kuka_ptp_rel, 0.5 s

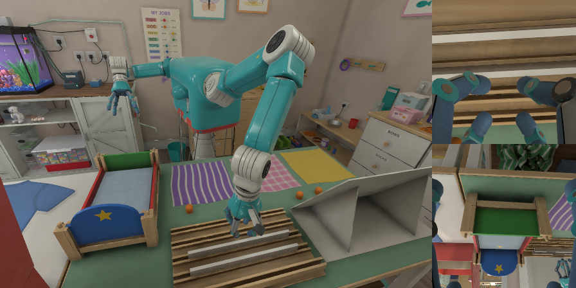R joints 75 39 -52 115 -95 74 141, 396 7 226, 7 55 -83, -62 67 40, 126, tips 0 -73 123, 72 0 123, 0 72 123, -72 0 123. L joints 35 128 -88 105 -54 41 0, 164 670 85, 1 -1 -100, 86 51 0, 36, tips 0 25 123, 25 0 123, 0 -25 123, -25 0 123. Torso joints 388. Base. Camera 386 953 546, -38 -78 -50, -91 42 3

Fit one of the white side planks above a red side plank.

L: PTP_REL {A1 -2.79, A2 -7.46, A3 -3.05, A4 -3.58, A5 -0.08, A6 -6.90, A7 2.41}
L: GRIP(35.9)
